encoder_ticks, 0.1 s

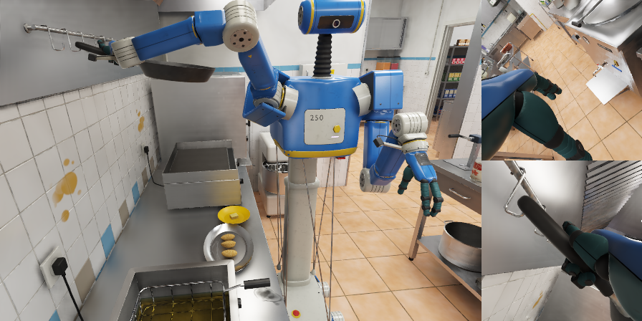R joints 129 44 105 93 -50 51 -59, 78 -767 771, -61 -50 -62, -67 -10 74, 0, tips 56 102 76, 22 38 73, 6 33 64. L joints 16 -4 -8 136 -9 -115 6, 468 138 401, 0 0 -100, -100 0 0, 96, tips 15 12 123, 21 -106 124, 4 -106 125. Torso joints 848. Base. Camera 1085 -393 793, -93 6 -37, 8 100 -2
3520,2550,3244,3103,1475,2629,1378,0,56,102,76,22,38,73,6,33,64,2234,2007,1958,3597,1941,735,2119,96,15,12,123,21,-106,124,4,-106,125,848,0,0,2048

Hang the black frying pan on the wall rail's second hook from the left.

3532,2551,3249,3104,1474,2637,1348,0,65,95,80,22,39,68,5,38,57,2233,2007,1961,3598,1943,735,2118,96,15,12,123,21,-106,124,4,-106,125,848,0,0,2048
